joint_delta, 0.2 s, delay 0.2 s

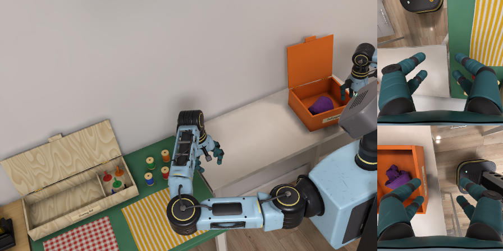R joints 118 70 -113 107 -79 91 41, 438 -330 961, -1 0 -100, -100 10 1, 64, tips 19 -40 131, 19 40 131, -19 40 131, -19 -40 131. L joints 92 75 -78 108 104 -98 -59, 422 310 988, -1 -17 -99, 9 98 -17, 49, tips 18 32 131, 19 -33 131, -19 -33 131, -19 32 131. Torso joints 636. Base. Camera -432 621 2042, 69 -21 -69, -40 -91 -12

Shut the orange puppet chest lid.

R502505501506499502502501t500500501i500500501m500500500r500501500 L501504501506501499502499i500500500m500500500r500500500 B502500500
